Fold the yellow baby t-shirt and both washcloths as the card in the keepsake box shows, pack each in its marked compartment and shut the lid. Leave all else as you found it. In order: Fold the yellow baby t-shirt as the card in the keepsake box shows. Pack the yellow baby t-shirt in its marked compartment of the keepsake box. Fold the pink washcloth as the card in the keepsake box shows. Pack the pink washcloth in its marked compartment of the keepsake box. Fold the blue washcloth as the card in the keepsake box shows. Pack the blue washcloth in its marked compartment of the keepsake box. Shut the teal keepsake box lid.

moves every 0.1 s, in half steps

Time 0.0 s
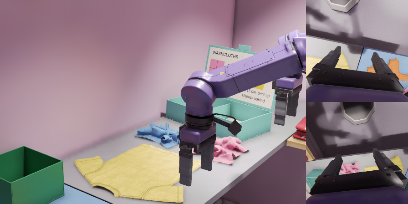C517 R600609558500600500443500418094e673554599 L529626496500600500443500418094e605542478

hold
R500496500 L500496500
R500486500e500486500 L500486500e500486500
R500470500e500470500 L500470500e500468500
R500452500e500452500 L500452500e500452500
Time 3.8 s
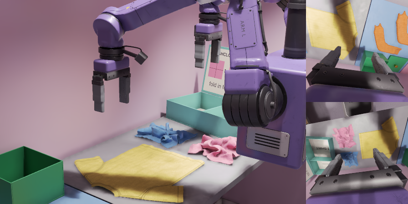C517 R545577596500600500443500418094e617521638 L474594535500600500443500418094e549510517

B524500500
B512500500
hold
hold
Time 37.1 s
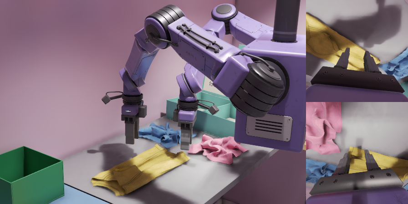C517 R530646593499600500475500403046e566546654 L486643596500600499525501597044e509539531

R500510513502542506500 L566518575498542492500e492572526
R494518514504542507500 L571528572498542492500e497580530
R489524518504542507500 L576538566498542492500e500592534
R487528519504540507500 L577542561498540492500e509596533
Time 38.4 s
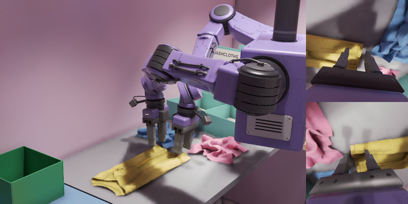C517 R527652598493600505439500420046e564546653 L506652614507600495560500580047e510565540

R502510499498498501500 L500508500498500501500
R502520499497498503500e502508506 L503518501497500503500e506526504
R503528501495500504500e502522508 L503528503495500504500e509540508
R504532501496500506500 L503530503495500504500e511544507
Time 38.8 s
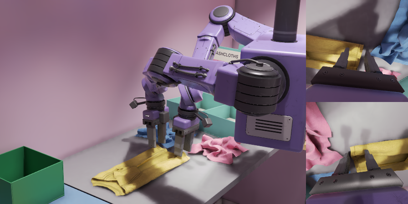C517 R528654598492600504440498420046e564548654 L506654614506600493560502580047e511568541

R504528499495500504500 L503528501495500504500e513536506
R502518499 L503518501e510522505
L502510499499500503500e505512503
hold
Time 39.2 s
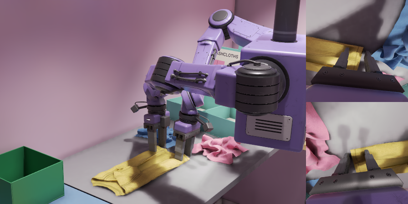C517 R528658598490600501440495420046e565551655 L507658615504599491560505580047e513573542

hold
L498500501
hold
hold
hold
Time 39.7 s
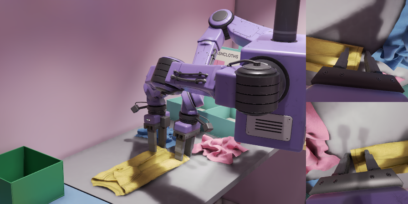C517 R528659598490600501440495420046e565551655 L507659615504599491560505580047e513573542

R500502500 L500502500
R500506500 L500504500
R500508500 L502506499
R500508500 L501508497
R500508500 L501508497
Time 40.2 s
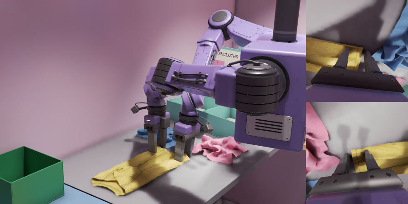C517 R528659598490600501440495420046e564552655 L507659615504600491560505580047e513574542

L499508498
R500506500 L500508500
R500506500500500500494 L500506500500500500493
R497506499 L499506498
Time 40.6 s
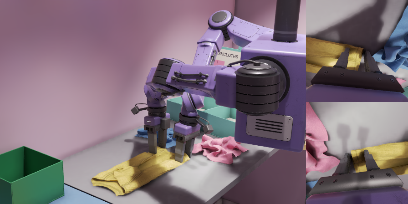C517 R528660598490599501440495420040e564552655 L507660614503600491560505580040e513574542

R497506497500500500493 L499506496500500500494
R494506496 L496506495
R496506495500500500494 L496506495499500498494
R494506494 L496506493
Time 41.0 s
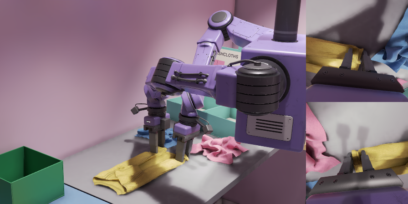C517 R528660597489599501440494420027e563552654 L506660614503600491560506580028e513574542

R494504494501500497494 L494506494501500497493
R494506494 L493506492
R494506496501500497494 L494506494501500497494
R496506493 L493506492
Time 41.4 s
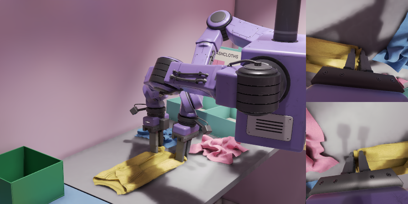C517 R527660596490599501440495420016e562552653 L506660613503600491560505580016e511573541

R496506495500500500494 L494506494499500498494
R494506494 L493506492
R494506494499500498495 L493508492500500500495
R494506494499500498495 L493506492500500500495
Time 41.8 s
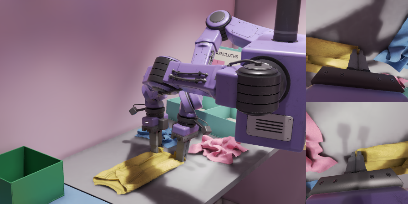C517 R526660595489599502440495420005e561552652 L505660612504600491560505580006e510573540

R494506494 L493506492
L494506494
hold
R499506498500500500490 L497508497498500501490
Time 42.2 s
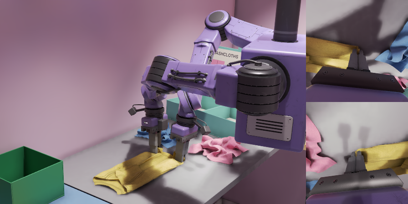C517 R526660595490599502440495420005e560552651 L504660611504600492560504580006e509572539

R499506498
hold
hold
R496492495 L494494496499500498500
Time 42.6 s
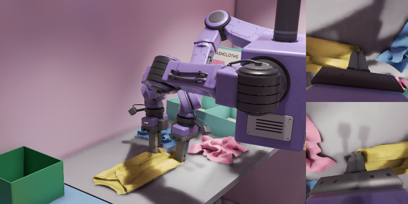C517 R526660595489599502440495420005e560552651 L504660611503600491560505580005e509572539

R493478492501500497500 L491478490501500497500
R487456485 L486458483503500497500
R482440478503500497500e496462482 L482440478505500496500
R478432471503500497500e493460477 L480432471505500496500
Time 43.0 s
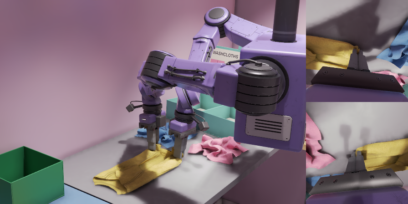C517 R524656593490599502440496420004e560548650 L503656609504600492560504580005e506567536

R476432466505500496500e486462471 L476430466
R471438461504500494500 L471436461503500495500
R468442458 L468442458503500495500
R464448453503500497500 L462448453504500494500
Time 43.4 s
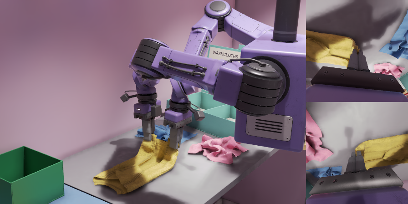C517 R520645588493600505440500420004e557542644 L499645604506600494560501580005e499559528

R461452450503500497500 L461452450
R459458446505498496500e467486450 L458458448503500497500e467474437
R457464445e466494448 L457464445503500497500e468480435
R456472443503500497500e463500445 L454472443503500497500
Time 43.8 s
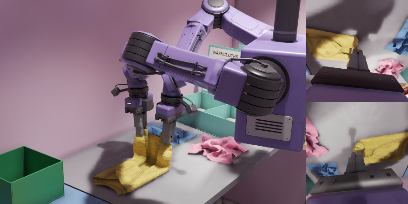C517 R514637579495600507440503420004e552538636 L492637595508600497560498580005e494553517

R451478440503500497500e461502439 L453478439503500497500
R451486438503500497500e460508435 L453486438503500497500
R453494438505500496500e461512433 L453494438505500496500
R453500438e461520433 L451500438505500496500
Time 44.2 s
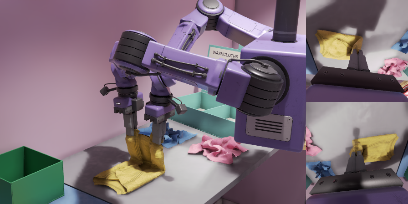C517 R505633568497599510440506420004e546539626 L484633584510600499560494580005e490551506

R453506439504500499500e463524432 L451506438505500496500
R453514439504500499500e465530429 L451514440503500497500
R454522441503500497500e468534426 L454522441503500497500
R456530443505500496500e470544426 L456530443503500497500
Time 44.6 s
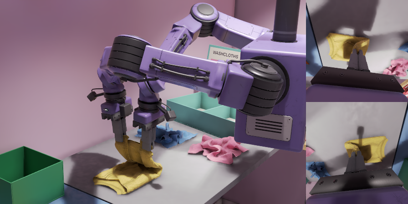C517 R498635559498599512440509420004e540544614 L477635575512599502560491579005e487553496

R458538446 L457538445505500496500
R461546450506500498500 L461546450505500496500
R464552455 L464552453505500496500
R468558460505498496500e485570440 L468558460505500496500
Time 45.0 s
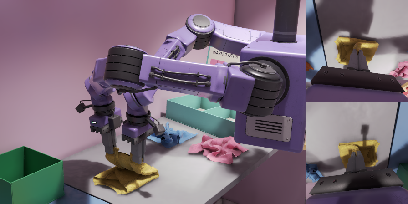C517 R491642549501599515440513421004e536552601 L469642565514599505560488579005e486558488

R472562465e487584452 L472562465505500496500
R479556475503500497500e490582463 L479556473
R486546483504500499500e498560475 L486544482503500497500
R494528494e498538486 L493526492
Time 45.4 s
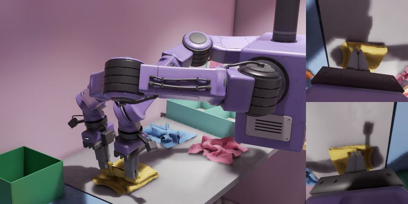C517 R487650544503599517441515421004e535565594 L465651560516598507560485579005e485563485

Re501518496
R500504500
hold
hold
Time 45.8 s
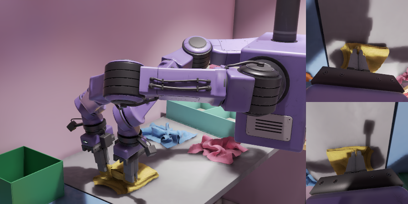C517 R486653544503598518441516421004e535567594 L465653560517598507560484579005e485564485

hold
R504502505 L506504504
R507506508500500500518 L507506508500500500517
R507506510 L507506508
L504502505
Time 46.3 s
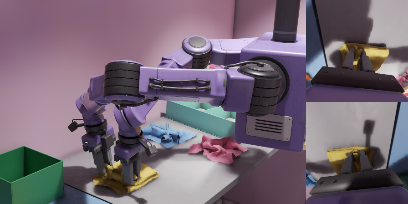C517 R487654544503598518441516421022e535567595 L466654561517598507560484579022e485565486

hold
hold
hold
hold
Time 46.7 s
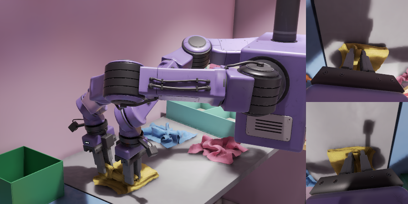C517 R487654545503598518441516421022e535567595 L466654561517598507560484579022e485565486

hold
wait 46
R493498490495500504500 L493500490494500506500
R482496478489502510500 L483498480487500511500
R472490465480502515500 L472490467480500517500
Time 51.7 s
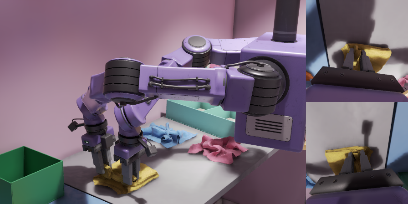C517 R486654543500599514440511421022e535567595 L464654559513599503560489579022e485564486

R471480461476500518506 L469480462476500518506
R478462471480500515500 L478462471482500514500e503470501
R491446486489500510505 L491448486488500508505
R502448499 L503448501
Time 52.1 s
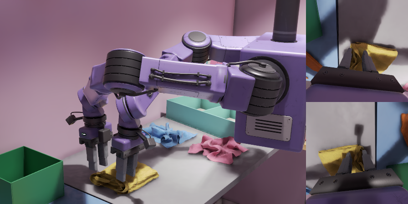C517 R482647538492600504440498420034e535563598 L461648555506600494560502580034e486559487

R509458510500500500504 L509460510498500501504
R518474522e504480530 L518474522500500500500
R524482536501500497505e506480544 L526484534502500499505
R536490547e508480556 L536488547
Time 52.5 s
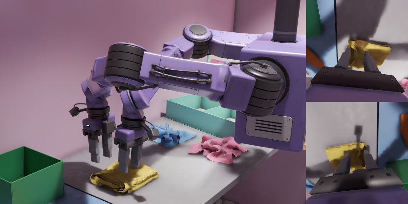C517 R485643542493600504440499420043e535559603 L464643558506600494560501580043e486556488

R543492555502500499505 L543492555501500497505
R547494561 L547492561
R549496560502500499504 L547496561500500500504
R546498557499500498500e520478563 L546498557
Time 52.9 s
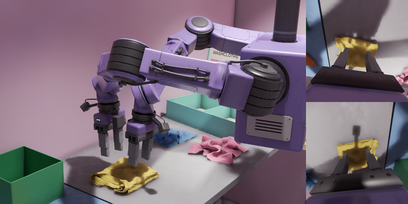C517 R493642552492600505440499420052e537553613 L471642568506600494560501580052e487555495

R542500554e522484562 L542502554
R539506550498500501500e521492558 L539506550499500503500
R536512547497500503504 L537512549497500503504
R538518545497500503500 L536518547495500504500
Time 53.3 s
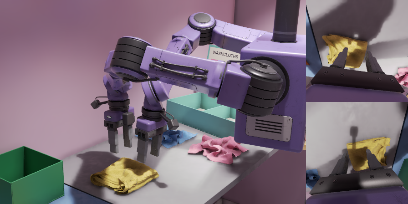C517 R499643560491600503440498420056e541551623 L478643577505600493560503580056e489555504

R535522543495500504500 L535522543
R531522538 L531520536497500503500
R522518529 L524516528
R514510517 L514510517
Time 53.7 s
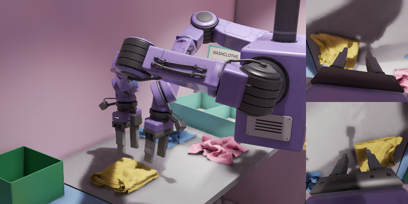C517 R504646567490599501440495420056e544551630 L482646583504599491560505580056e491556512

hold
L501502502500500500500
L500500500
hold
hold
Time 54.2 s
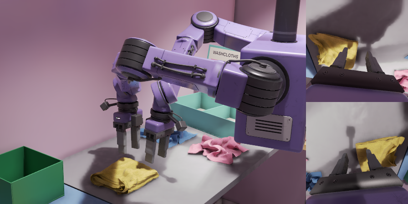C517 R504647567490600502440495420056e544551631 L483647583504599491560505580056e492557513

R496508495498500501497e499512504 L499506496500500500497
R491516492e496518501 L495514491498500501491
R488528489497500503494e493524498 L494526487
R486534490e488530489 L493534485496500501500
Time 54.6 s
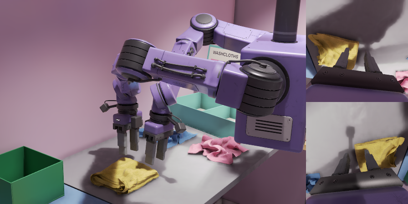C517 R504648566490599501440494420046e544553630 L482648582503599490560506580047e491558513

R491542490 L494540489
R494542494498500501500 L496542493e498530501
R499538496 L499538496
R499530498 L499530498
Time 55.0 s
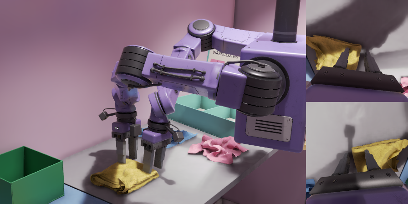C517 R502655565489599500440493420047e542558629 L482655581503599489560507580047e491562513

R500518500
L500508500
hold
hold
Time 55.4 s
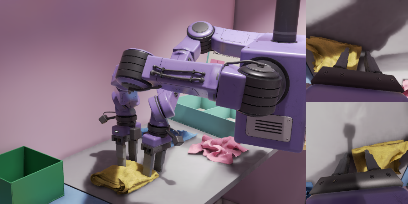C517 R502658565489599499440493420047e542559628 L481658581503599489560507580047e491564514

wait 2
R500502500
R500504500 L500504500
R500506500
R500506500
R500508500 L500504500
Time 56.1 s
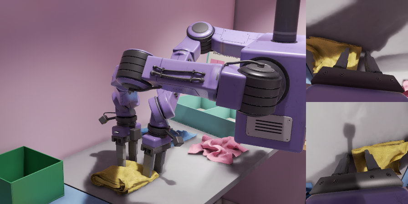C517 R502658565489599499440493420047e542560628 L481658581503599489560507580047e491564514

R500508500 L502504499
R500508500 L502506499
hold
hold
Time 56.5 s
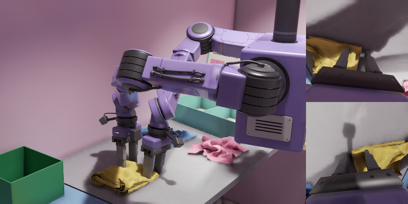C517 R502659565489599499440492421046e541560628 L482659581503599489560507580047e491564514

L499504498
R497506499500500500494 L497504499500500500494
L497504497
R497504497502500499492 L496504495502500499494
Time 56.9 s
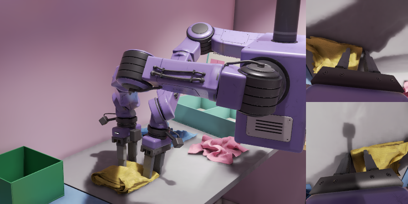C517 R501659564488599499440492421035e541560628 L481659580503599489560508580034e491564514

R497504497 L496504495
R496506495502500499493 L496502495500500500494
R494506496 L494502494
R496506495500500500493 L494504494500500500493
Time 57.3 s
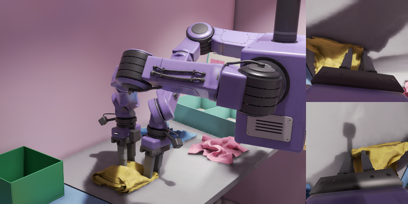C517 R501659564488599499440492421028e541560627 L481659580502599489560507580029e491564513

R494506496 L494506494
R496506495501500497494 L494506494499500498493
R494506496 L493506492
R496506495501500497493 L494506494500500500494
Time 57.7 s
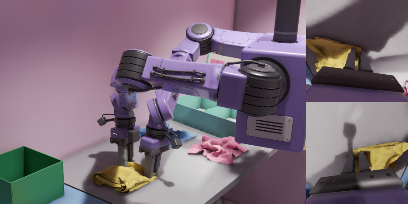C517 R500659563488599499440493421012e540560626 L480659579503599489560507580012e491564512

R494506496 L493506492
R494508496500498500494 L493506492500500500494
R494508494500498500494 L493506492500500500494
R494506494 L494506494
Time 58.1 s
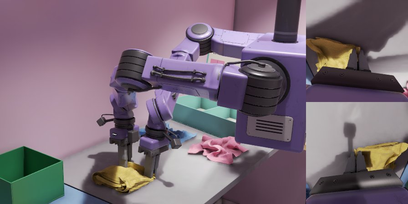C517 R500659562488599500440493420007e540560625 L480659578502599489560507580009e490564511

hold
R497506497 L494508496
hold
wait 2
R497492497501500497500 L494492496501500497500
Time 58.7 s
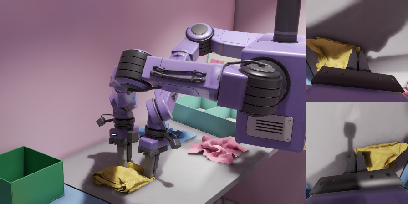C517 R500659562488599500440493420007e540560625 L480659578502599489560507580009e490564511

R494476494 L491476492503500497500
R490454489504502494500 L487454487504500494500
R489434485504502494500e500464485 L486434482506500494500
R488422483506502494500e498464480 L487422479506500494500
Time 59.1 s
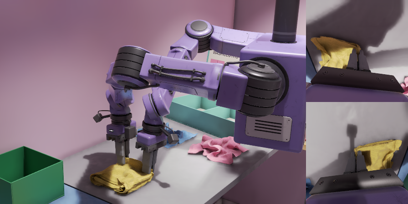C517 R498653560491600502440496420007e540557623 L478653576505599491560504580008e489560507

R488420481506500494500e500462479 L485418480507500496500
R484420478509498495500e497466472 L482420478507500496500
R481422475509498495500 L479422473506498494500
R478422471507496496500 L476422470506498494500
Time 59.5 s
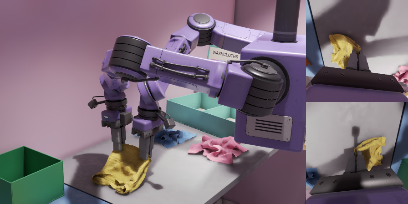C517 R496640557494600506440501420007e540551619 L475640572508600496560499580008e488553499

R477422468506496494500 L474420466506496494500
R478422469506496494500 L477422468506496494500
R479424473506496494500e498476461 L478424469506494494500e500476449
R484426482507492496500e501478470 L482428476506492494500
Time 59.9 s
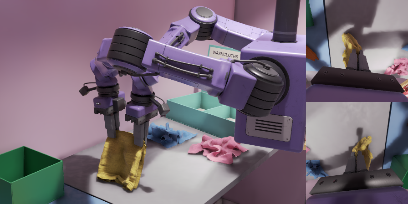C517 R492626552497599510442506419007e539545612 L471627567511599500558494581008e488547490

R489430491507488496500e504478480 L484430484507488496500
R492432507507480496500e508474491 L484432495507482496500
R493434519507474496500e509476503 L482430502507474496500
R491434530508470498500e511478513 L477434507507470496500
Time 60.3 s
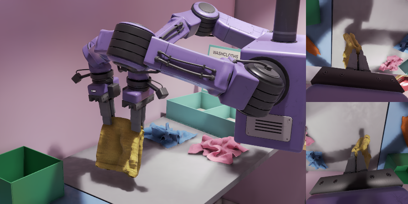C517 R490615552498599513450511414007e540541610 L468615565513599505550489586008e489543485

R490438539508468498500e513480521 L475436512507468496500
R487442544509468495500e514484523 L473442515507468496500
R488446546509466495500 L476446516507466496500
R488452546508466498500 L478454516508466498500
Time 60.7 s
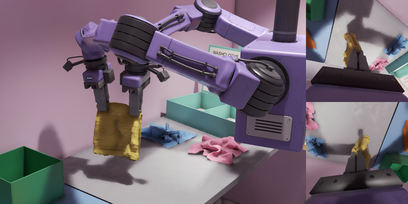C517 R489606557497599517465515408007e542538613 L465606566514598511535485592008e491540484

R489458544508466498500 L480458515506466500500
R491464543508466499500 L483462514506466500500
R489464544506466500500 L484464516506466500500
R489466544506466500500e510502530 L484466516506466500500
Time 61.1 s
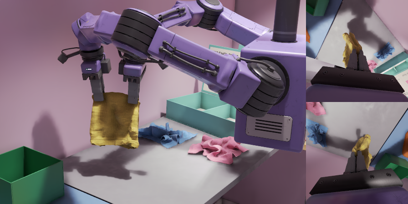C517 R486598565494598520486519403007e544536618 L461598569511598518514480597008e492537484

R487468544506468500500e508506531 L486468515506466500500
R488472546506468500500 L486472515506466500500
R488474546506466500500 L488474516506466500500
R488478546506466500500 L488478516506466500500
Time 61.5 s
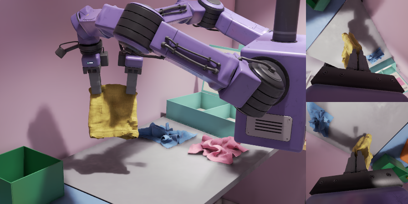C517 R484593573490597522504522403007e546537623 L458593572507597523495477597008e493534484

R489482545506468498500 L491480518506468500500
R490488541506472498500 L492486513504472499500
R493492532504480499500 L495492510504480499500
R495496518504486501500 L497496505502488499500
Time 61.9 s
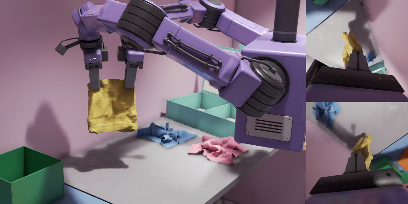C517 R482591580487596523521525405007e548538628 L457591574504596527479474594008e494532485

L499498503
hold
R500500500500500500500
hold
